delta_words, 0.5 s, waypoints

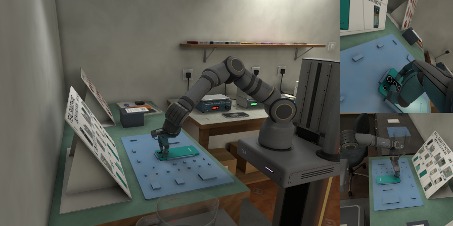R -19 426 852, 0 100 1, -32 -1 95, 7, tips 15 25 91, 15 51 92, 5 37 57. Base. Camera 452, 0 30 95, 100 -1 0

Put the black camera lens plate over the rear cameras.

R right 10 down 7 near 11 tipaway 0 close 7t500504499i501497499m500500500 B500500500
